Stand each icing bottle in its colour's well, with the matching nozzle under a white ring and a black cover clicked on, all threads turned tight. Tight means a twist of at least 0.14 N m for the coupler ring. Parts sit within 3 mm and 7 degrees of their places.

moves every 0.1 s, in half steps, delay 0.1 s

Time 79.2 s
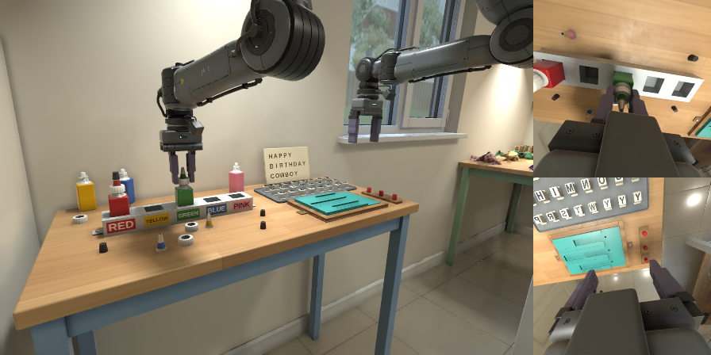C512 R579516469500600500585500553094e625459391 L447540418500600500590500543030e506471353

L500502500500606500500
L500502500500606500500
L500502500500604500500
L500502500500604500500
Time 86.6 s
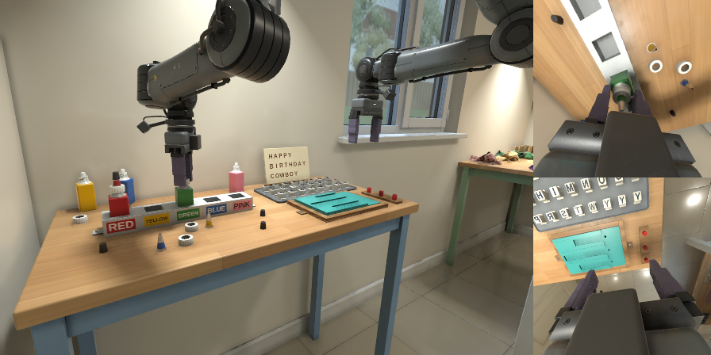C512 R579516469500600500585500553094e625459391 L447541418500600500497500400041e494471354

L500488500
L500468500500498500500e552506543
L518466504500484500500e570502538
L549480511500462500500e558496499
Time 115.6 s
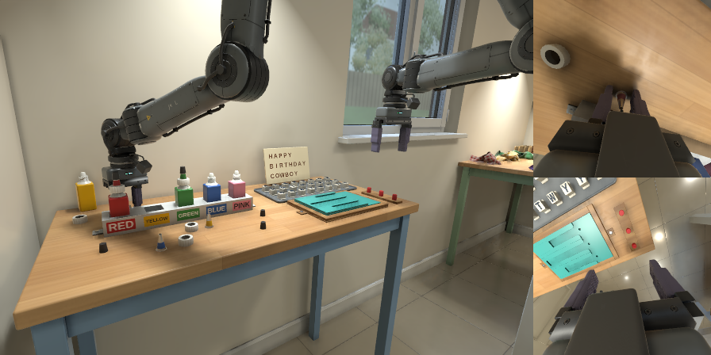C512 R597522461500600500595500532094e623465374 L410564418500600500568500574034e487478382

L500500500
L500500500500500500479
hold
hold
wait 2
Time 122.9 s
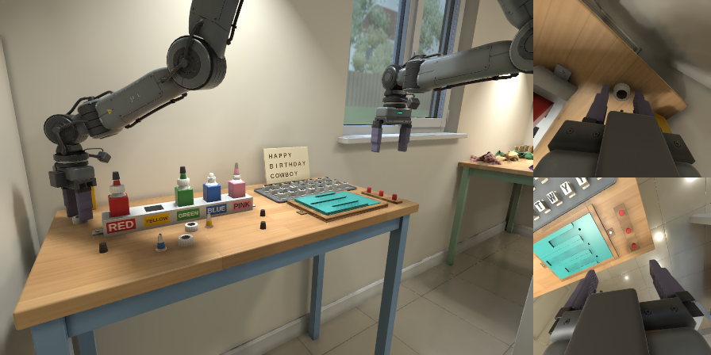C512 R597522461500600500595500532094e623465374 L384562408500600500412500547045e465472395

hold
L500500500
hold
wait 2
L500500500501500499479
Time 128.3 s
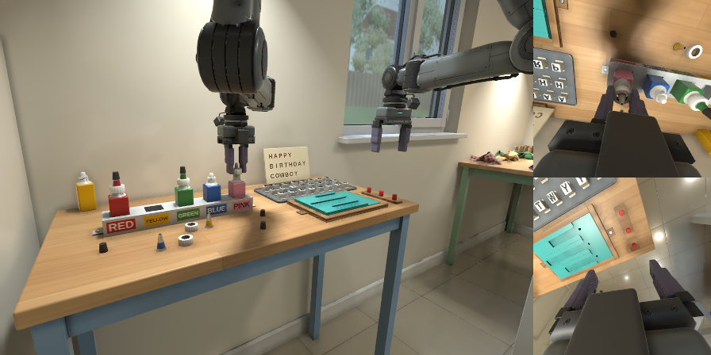C512 R597522461500600500595500532094e623465374 L479537439500600500415500447030e488476359

L500502500
L501504499
L501504499
L500504500
hold
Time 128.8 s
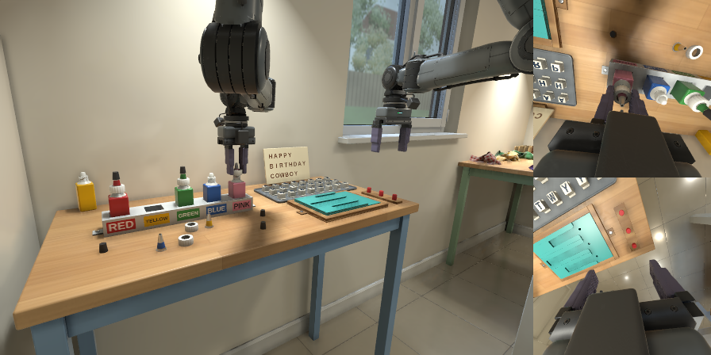C512 R597522461500600500595500532094e623465374 L479538439500600500415500447030e490476359

L500502500
hold
hold
L500504500
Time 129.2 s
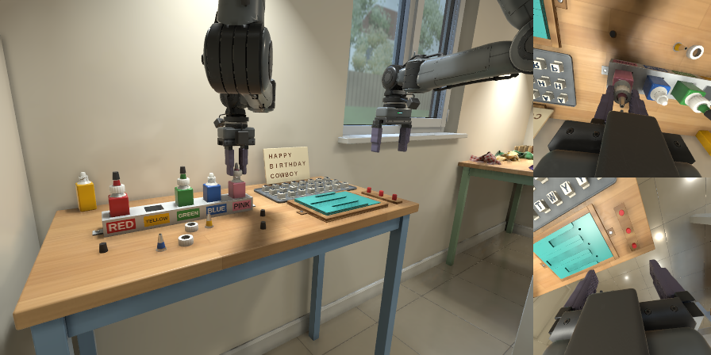C512 R597523461500600500595500532094e623465374 L479539439500600500415500447030e491476359

L500506500500504500500
L501504501500528500500
L501502501500558500500
L501502501500584500500
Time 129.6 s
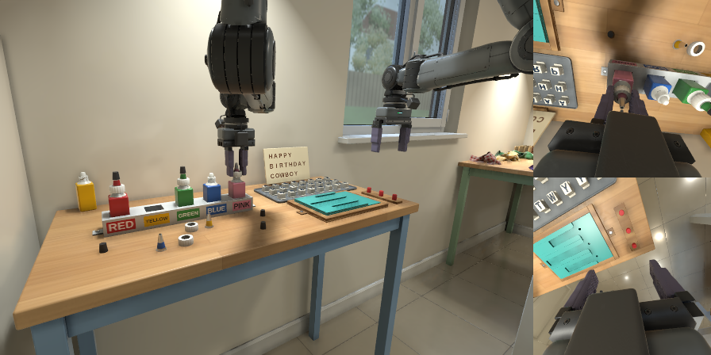C512 R597522461500600500595500532094e623465374 L479539439500600500411500455030e492476359

L501502501500600500500
L501502501501608499500
L501502501501610499500
L503502500501610501500
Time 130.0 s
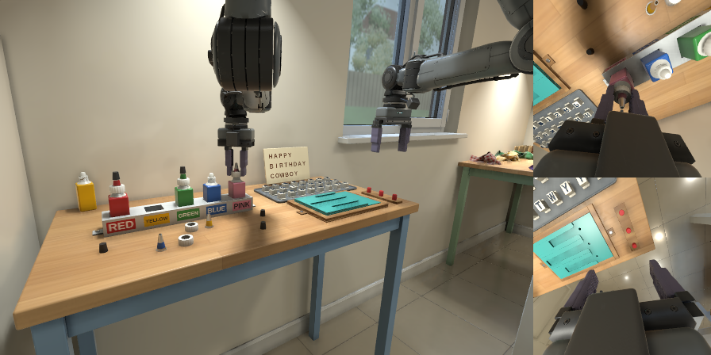C512 R597523461500600500595500532094e623465374 L479539439500600500403500525030e495475356

L503502500500610500500
L503502500500610500500
L501502501501610499500
L500502500501610499500
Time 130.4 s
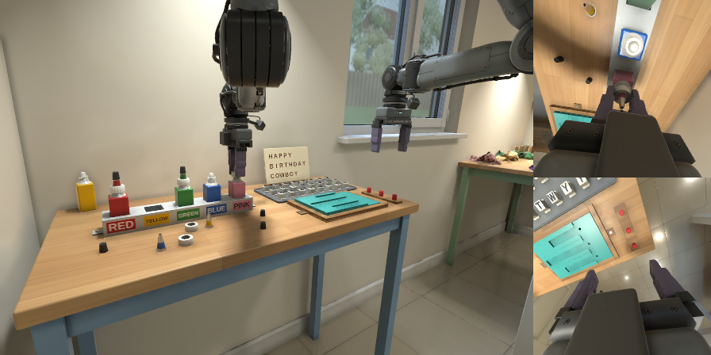C512 R597523461500600500595500532094e623465374 L480539439500600499454500589029e497474352

L501502501500610500500
L501502501500610500500
L500502500501610499500
L501502499501610499500
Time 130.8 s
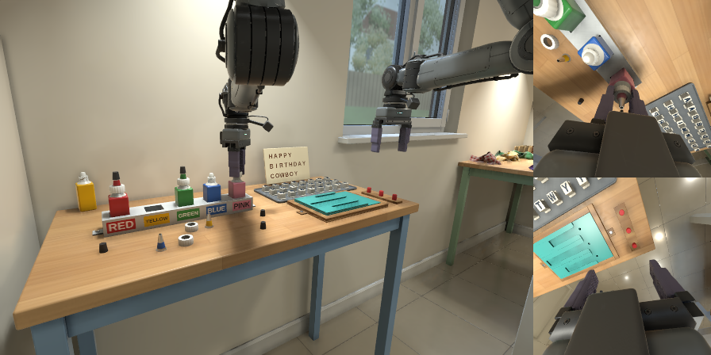C512 R597523461500600500595500532094e623465374 L480539439500600499536501593029e499474351

L501502501501608499500
L501502501500608500500
L501502501500608500500
L500502500501608499500
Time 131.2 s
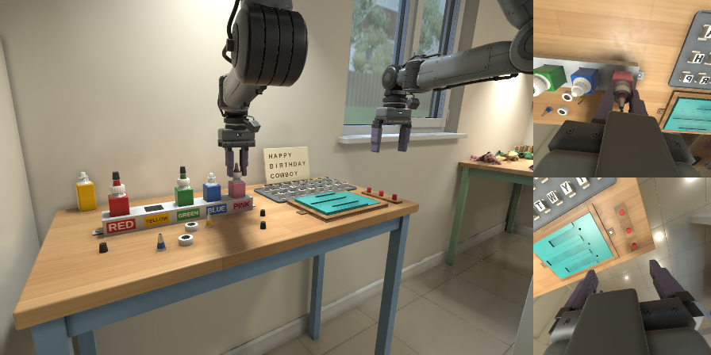C512 R597523461500600500595500532094e623465374 L480540438500600499594500535029e501474352

L501502501501608499500
L501502501500608500500
L501502501500608500500
L501502501501608499500e504506529
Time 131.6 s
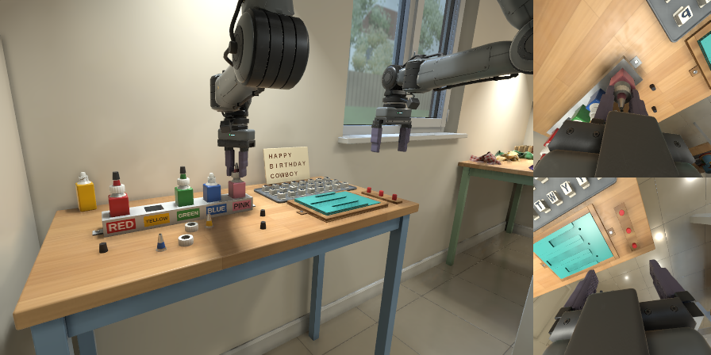C512 R597523461500600500595500532094e623465374 L479540438500600500589500454029e502475355

L500502500500608497500
L501502501499608499500
L501502501500608500500
L501502501500608500500e495502507
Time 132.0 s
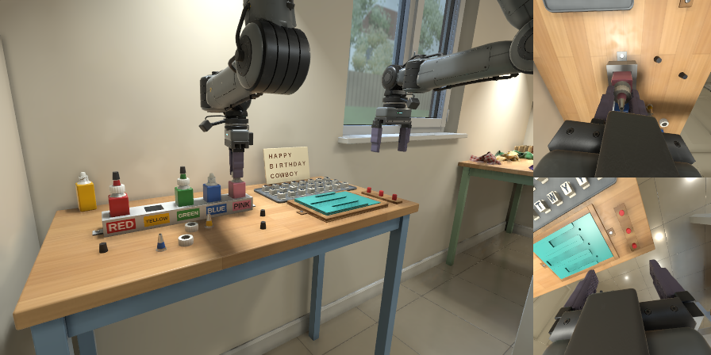C512 R597523461500600500595500532094e623465374 L479540439500600500525500403029e503476361

L501502501500608500500e497500500
L501502501500608500500e496500498
L501502501500608500500e497498500
L501502501501608499500e496500498
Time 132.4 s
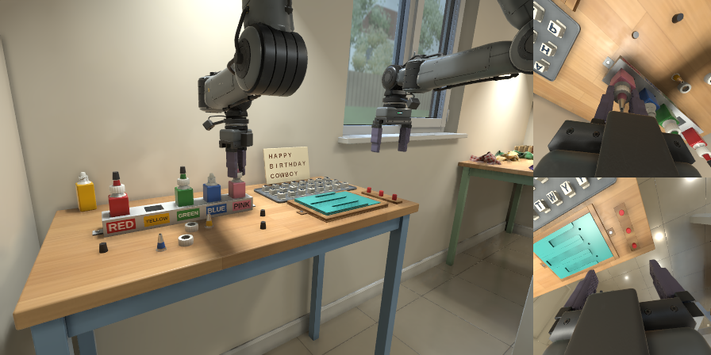C512 R597523461500600500595500532094e623465374 L479540439500600500444500417029e502477362

L501502501501608499500e497500500
L501502501500608500500e496500498
L501502501500606500500e494500500
L501502501500594500500
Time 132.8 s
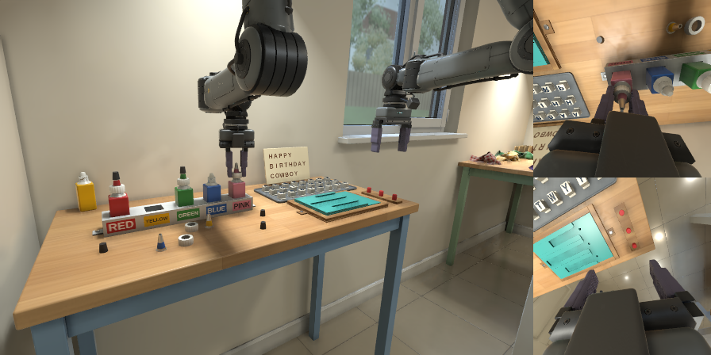C512 R597523461500600500595500532094e623465374 L479540439500600500401500486029e502477363

L501502501500580500500e495502507
L501502501500558500500
L501502501501536499500
L500502503501518499500
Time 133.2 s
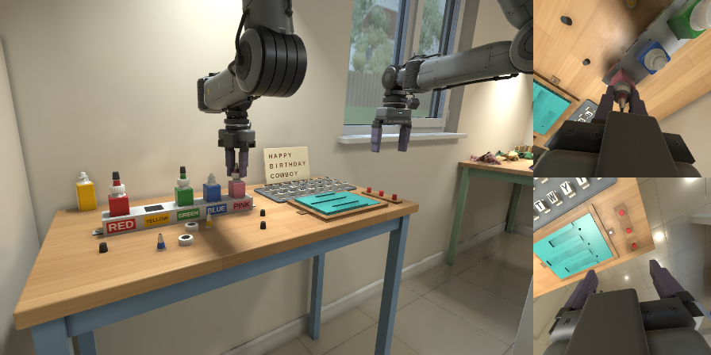C512 R597523461500600500595500532094e623465374 L480540439500600500411500545029e502477364

L501502501
L501502501500500500500
hold
hold
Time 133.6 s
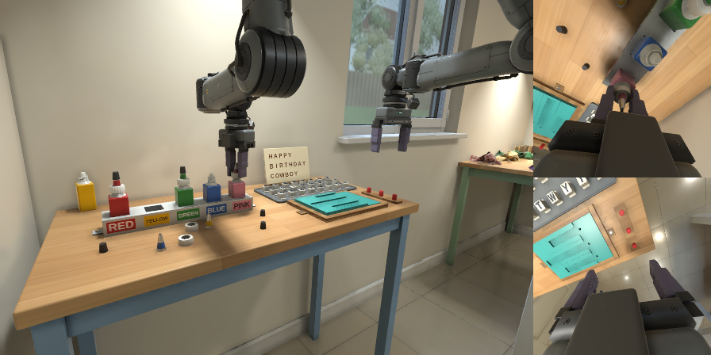C512 R597523461500600500595500532094e623465374 L479540439500600500415500553029e502477365

L500500500500500500500
hold
hold
hold
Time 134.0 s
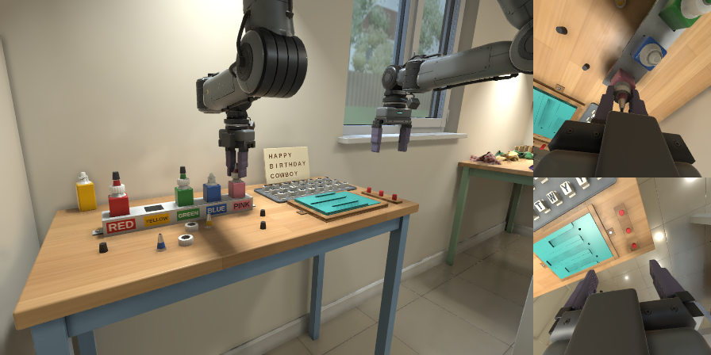C512 R597522461500600500595500532094e623465374 L479540439500600500416500554029e502477365

L501500501500498500510
hold
L500500500500500500500
hold
L500500500500498500500
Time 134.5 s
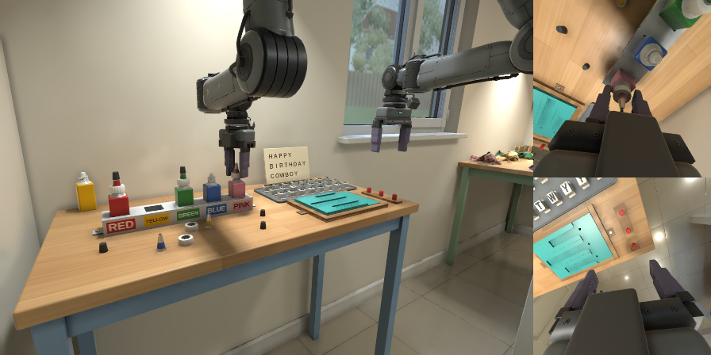C512 R597522461500600500595500532094e623465374 L480540439500600500415500553039e502477365

L500500500500476500500
L500502500500446500500
L500502500500420500500
L497500500500402500500
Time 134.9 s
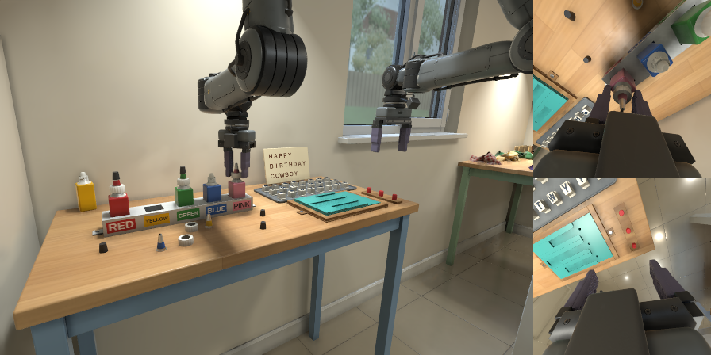C512 R597522461500600500595500532094e623465374 L480540439500600499404500527039e502477364

L499498499501394501500
L501500499501392501500
L499500499500392500500
L500500500500392500500
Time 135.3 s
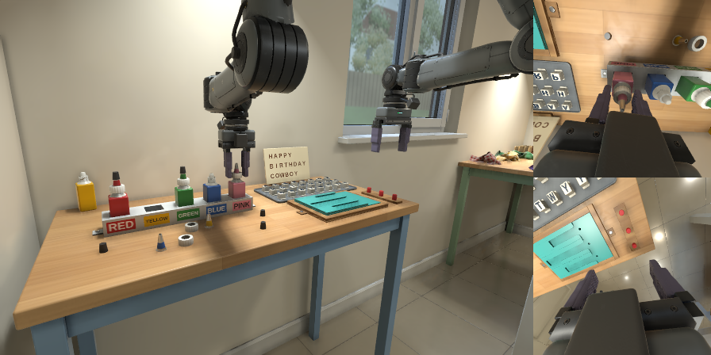C512 R597523461500600500595500532094e623465374 L479540439500600500415500448039e502476358

L500500500500390500500
L499498499501390501500
L500498500501392501500
L500500500500392500500
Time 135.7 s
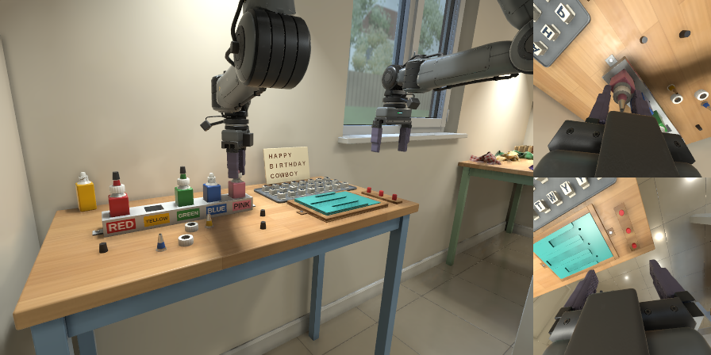C512 R597522461500600500595500532094e623465374 L479540439500600500483500401039e502475354

L499500501500392500500
L500500500500392500500
L500500500500392500500
L500500500500392500500
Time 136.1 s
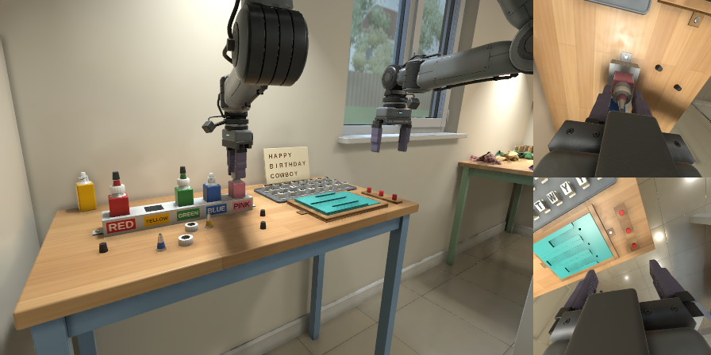C512 R597522461500600500595500532094e623465374 L479540439500600500562500422039e502474352

L500500500500392500500
L500502500500392500500
L500502500500392500500
L500500500500390500500e482506513
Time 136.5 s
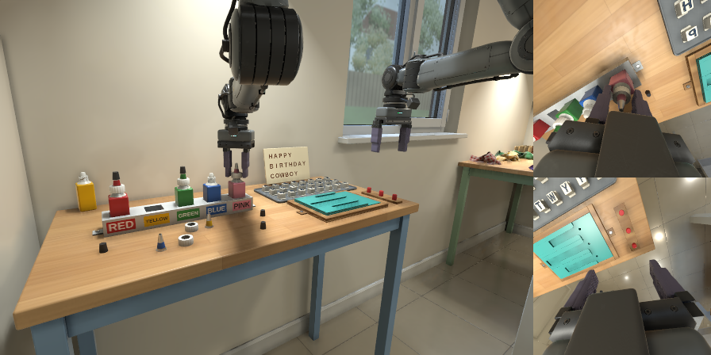C512 R597523461500600500595500532094e623465374 L479540439500600501600500495039e500474351

L499498499499390499500
L500498500499392499500
L500500500499392501500
L499502501499392501500
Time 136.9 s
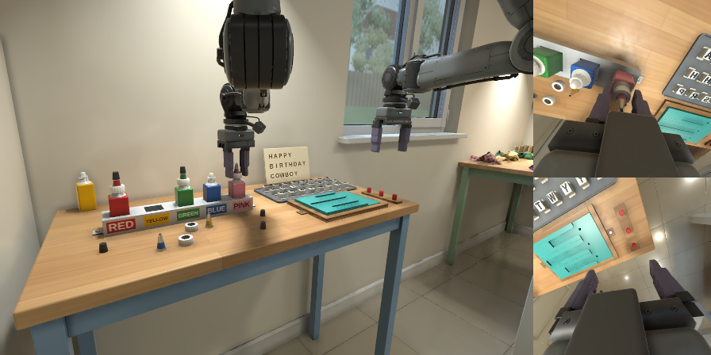C512 R597522461500600500595500532094e623465374 L480540439500600500570500571039e498475354

L499500501500392500500
L500500500500392500500
L500502497500402500500
L500500500500416500500e494502511
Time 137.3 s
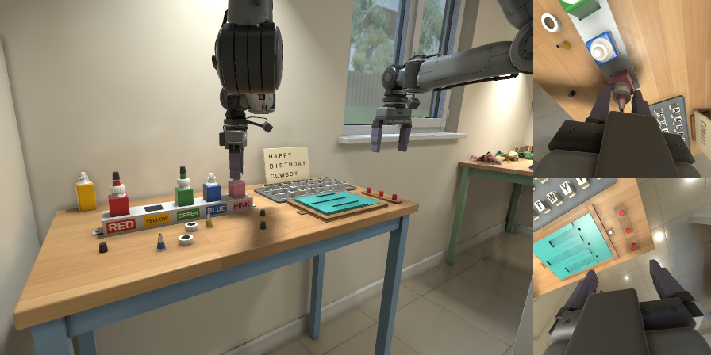C512 R597522461500600500595500532094e623465374 L479540439500600500494500600039e495476359

L501500501499438499500
L499500499500460500500e499498499
L500500500500478500500
hold
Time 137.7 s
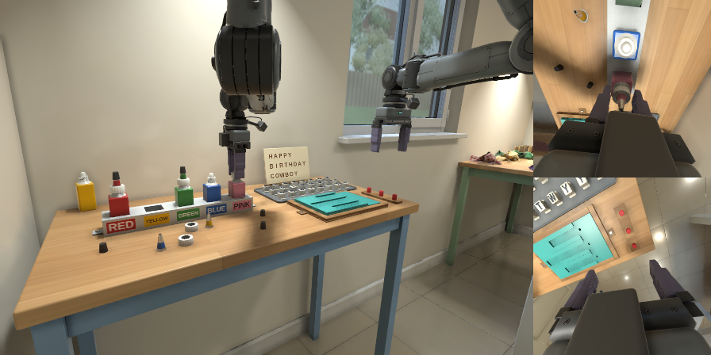C512 R597522461500600500595500532094e623465374 L479540439500600500454500589039e494477360

hold
hold
L500500500500502500484
hold
hold
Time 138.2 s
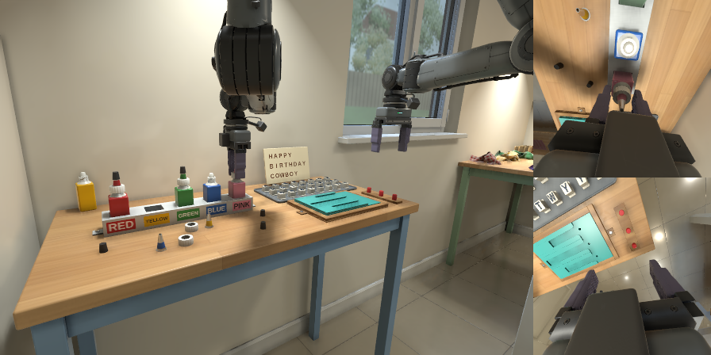C512 R597523461500600500595500532094e623465374 L479540439500600500453500588039e494477360

hold
hold
L500500500500522500500
L500500500500552500493
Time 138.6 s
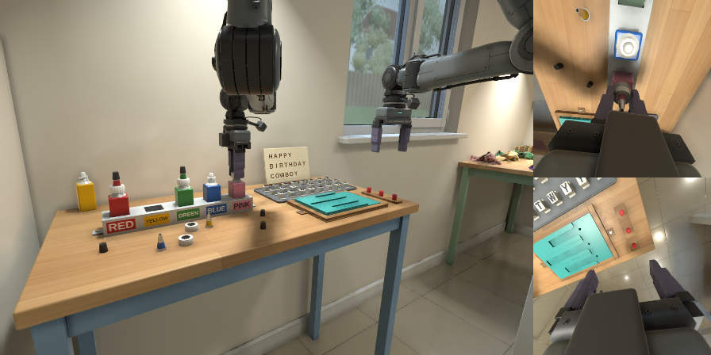C512 R597522461500600500595500532094e623465374 L479540439500600500455500589030e494477360

L500500500500578500500
L500500500500598500504
L500500500500606500500
L500500500500606500500
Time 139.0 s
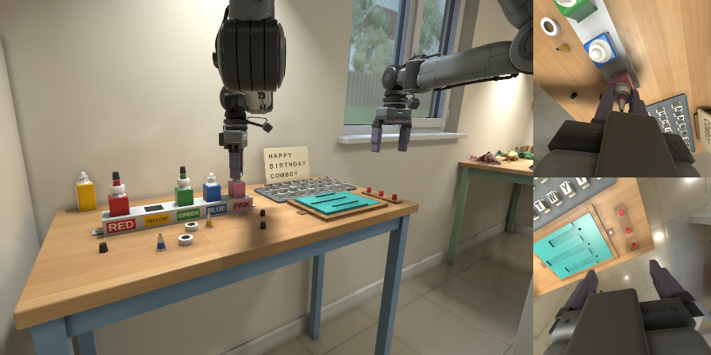C512 R597523461500600500595500532094e623465374 L479540439500600500519500598029e496476357

L500500500500606500500
L500500500500606500500
L500500500500606500500
L500500500500606500500
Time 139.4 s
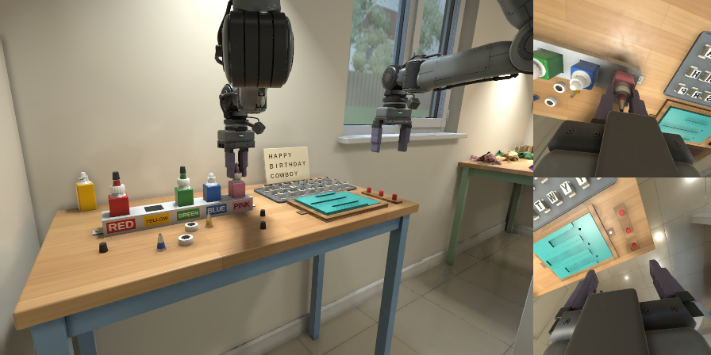C512 R597523461500600500595500532094e623465374 L479540439500600500585500553030e498475353

L500500500500606500500
L500500500500606500500
L500500500501606499500
L500500500501606499500
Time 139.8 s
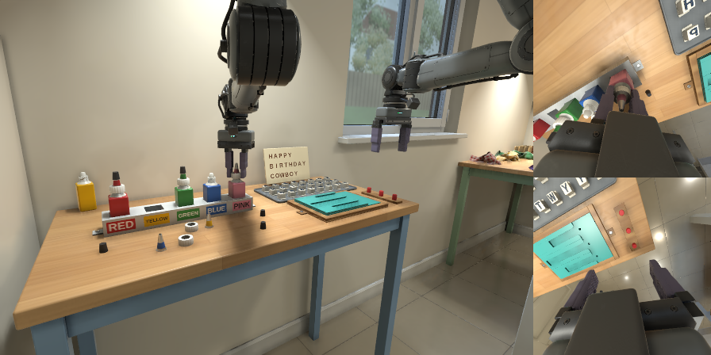C512 R597523461500600500595500532094e623465374 L479541438500600500596500474030e500474351

L500500500500606500500
L500500500500606500500
L500500500500606500500
L500500500500608500500
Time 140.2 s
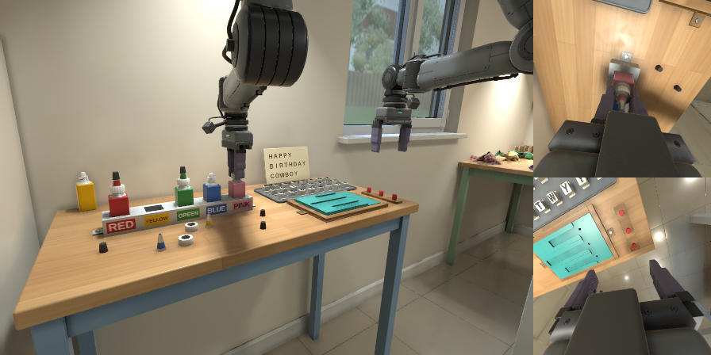C512 R597522461500600500595500532094e623465374 L479541438500600500546500411030e501474352

L500500500500606500500
L500500500500606500500
L500500500500606500500
L501500501500606500500
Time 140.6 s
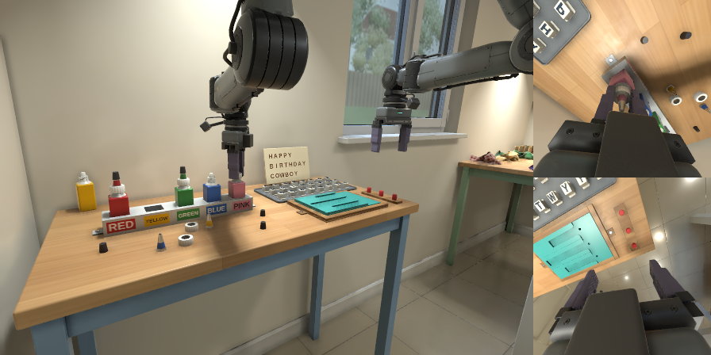C512 R597522461500600500595500532094e623465374 L479541438500600500466500406030e502475354

L500500500500608500500
L500500500500606500500
L500500500499602499500
L500500500499594499500
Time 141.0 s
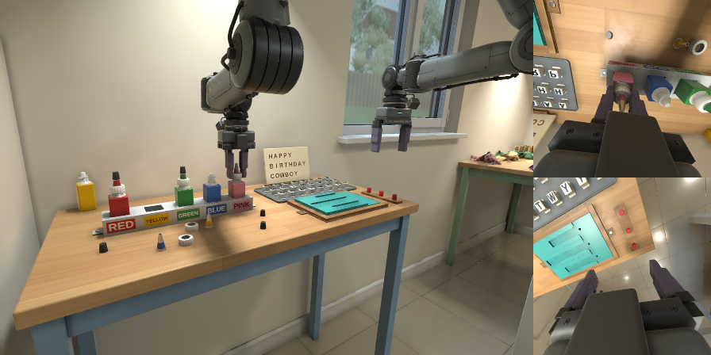C512 R597523461500600500595500532094e623465374 L479541438500600500408500461030e500476358

L500500500500586500500e498502513
L500500500500580500500
L500500500500570500500e500500506
L500500503500558500500
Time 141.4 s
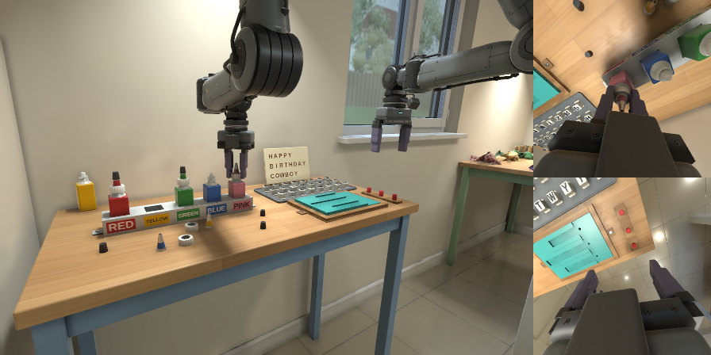C512 R597523461500600500595500532094e623465374 L479541438500600500403500524031e501477363

L500500500500544500490
L500500500500530500500e500500500
L500500500500516500500
L500500500500506500500
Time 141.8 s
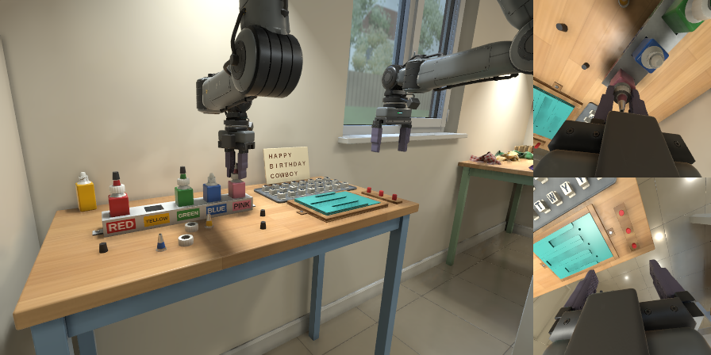C512 R597522461500600500595500532094e623465374 L479541439500600500414500551030e500477363

hold
L500500500500500500504
hold
hold
L500500500500500500511
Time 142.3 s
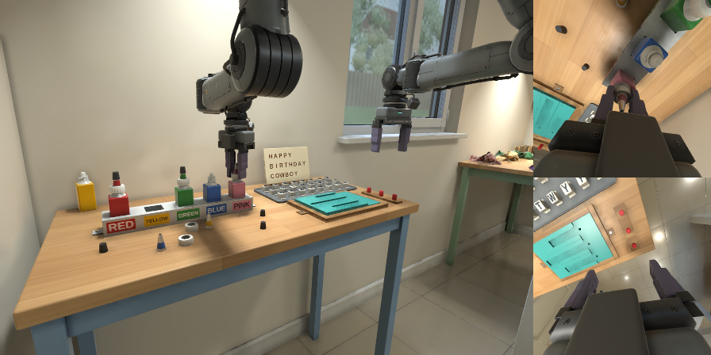C512 R597523461500600500595500532094e623465374 L479541439500600500415500552029e500477363

hold
hold
hold
L500492500
L499472501500498500500
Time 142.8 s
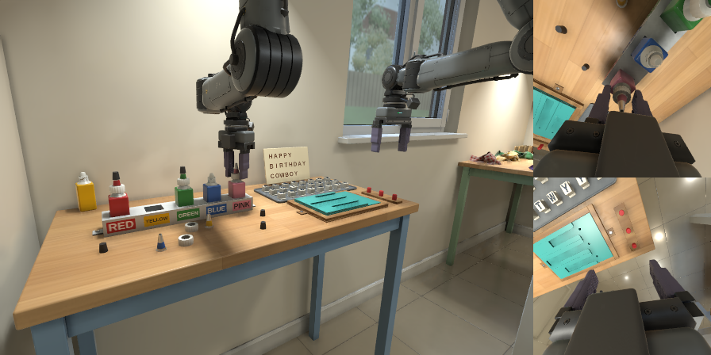C512 R597523461500600500595500532094e623465374 L479541439500600500415500552040e500477363

L498464491504488499500
L492476464513468494500
L484492442517450493500
L488502444517448495500e423468352
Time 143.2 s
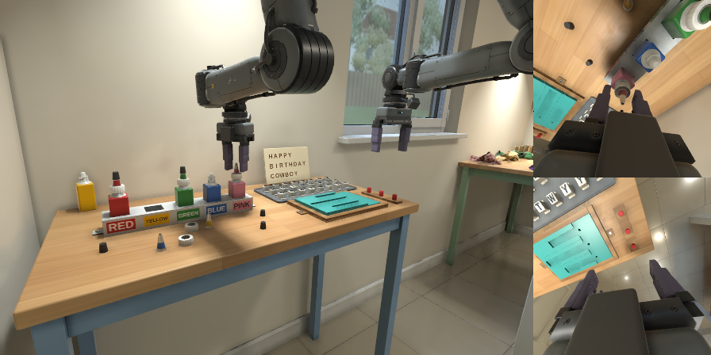C512 R597522461500600500595500532094e623465374 L479535435502600505409500542040e513475363

L496506453519450497500e388444332
L500508455519452497500e383426350
L503510455519452497500e394418380
L510510459516450500500e410422414
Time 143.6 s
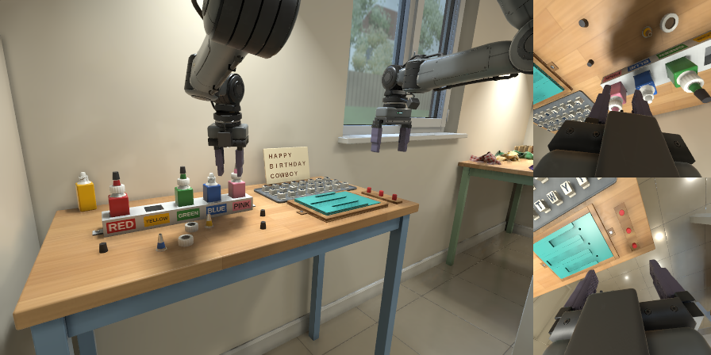C512 R597523461500600500595500532094e623465374 L477536424500598519400499503040e493464331

L518512463510450502500e427438447
L521514463508448503500e448458471
L522516462505446503500
L541526456497432497500
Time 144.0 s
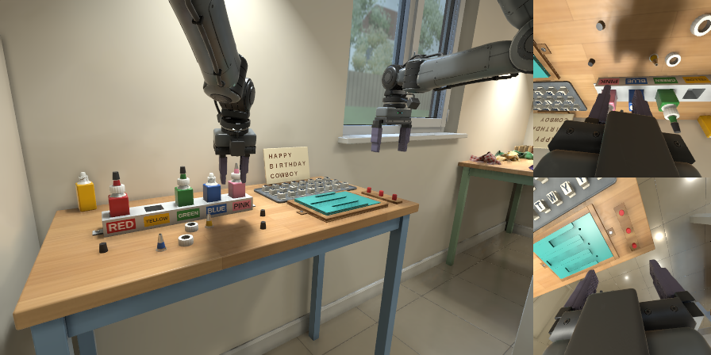C512 R597522461500600500595500532094e623465374 L480539416491596526406500465040e478451318

L565538453489414491500e557536525
L573550459483410483500e554542537
L567556473480418475500e596532530
L549550486485434474500e628516523
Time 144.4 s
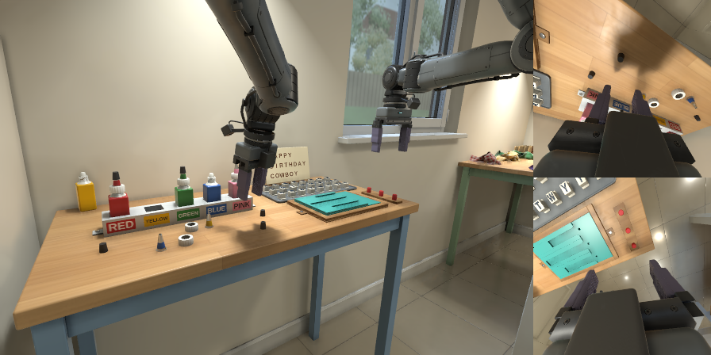C512 R597522461500600500595500532094e624465374 L493547406486598511443501418040e488456321

L529540493490454480500e619504523
L510526496494474487500e575502519
L501512499
L499504499
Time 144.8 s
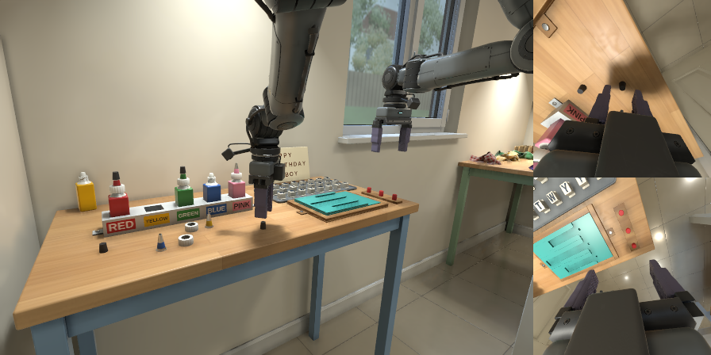C512 R597523461500600500595500532094e624465374 L500556404500600500477500403040e512458326

hold
hold
L499520501500500500490
L499538501
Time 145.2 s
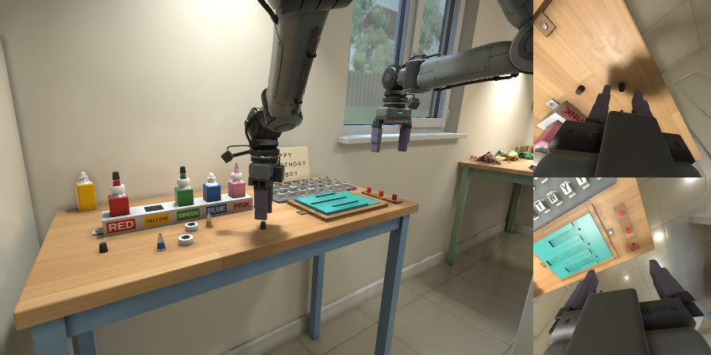C512 R597522461500600500595500532094e623465374 L500557403500600500478500403040e512458326

L501534501
L500524500
hold
L500502500
